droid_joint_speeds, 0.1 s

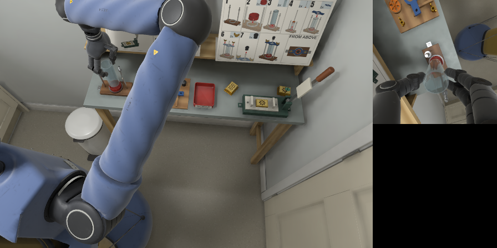R joints 129 10 -107 113 -64 31 19, 594 125 991, 1 2 -100, -100 8 -1, 43, tips 0 -33 176, 15 33 178, -15 32 178. Torso joints 516. Base. Camera 115 -495 1856, 40 19 -90, 44 -90 1

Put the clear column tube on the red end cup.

[-0.02, 0.02, 0.00, 0.04, 0.01, -0.03, 0.02, 0.82, 0.000, 0.000, 0.000, 0.000, 0.000, 0.000, 0.000, 0.000, 0.000, 0.000, 0.000, 0.000, 0.00]
